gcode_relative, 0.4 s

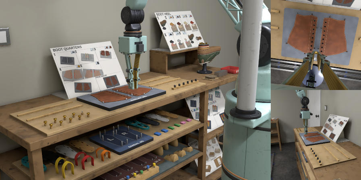R 684 -6 94, 0 2 -100, -1 -100 -2, 12. Camera -433 1061 477, 69 -67 -26, -70 -71 -2

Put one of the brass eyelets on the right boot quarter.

G91 G1 X0.9 Y-23.6 Z-24.7 A0.0 B0.0 C0.0 S7.4
